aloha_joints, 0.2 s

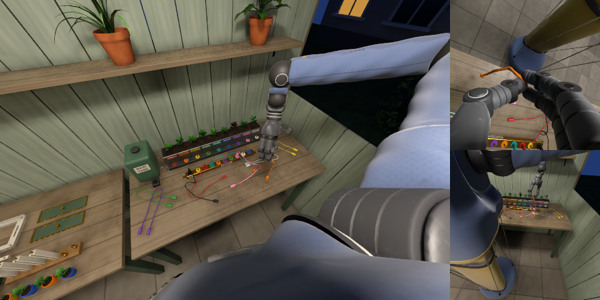R joints 120 69 -130 125 -79 32 30, 448 -394 1186, -44 25 -86, -28 88 39, 0, tips 0 -9 176, 15 3 178, -15 7 178. Torso joints 922. Base. Camera 127 -41 1736, 61 -26 -75, -40 -92 0
[2.098, 1.200, -2.266, 2.189, -1.380, 0.553, 0.531, 0.00, 0.000, -0.009, 0.176, 0.015, 0.003, 0.178, -0.015, 0.007, 0.178, 0.922, 0.000, 0.000, 0.000]

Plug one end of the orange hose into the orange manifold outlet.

[2.053, 1.198, -2.270, 2.185, -1.349, 0.517, 0.532, 0.00, 0.000, 0.010, 0.167, 0.015, -0.011, 0.171, -0.015, -0.008, 0.171, 0.922, 0.000, 0.000, 0.000]
